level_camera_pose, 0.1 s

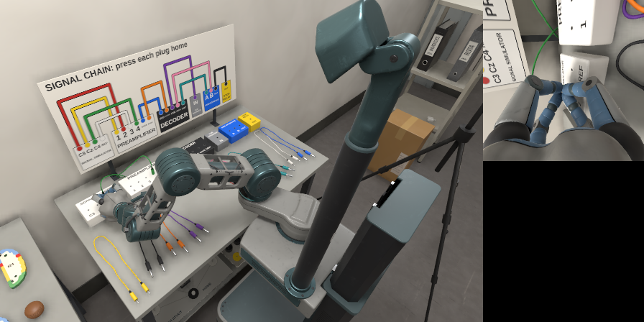R -445 890 696, -63 43 64, -32 61 -73, 3, tips 0 -14 154, 9 0 153, 0 8 153, -13 0 155. Base. Camera 965, 4 70 72, 100 -6 0
R389723424437543564468561427003t500500500i500500500m500500500r500500500 B500500500

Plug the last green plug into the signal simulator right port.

R389724424437544564469561427000t500522485i470500476m500470475r534500472
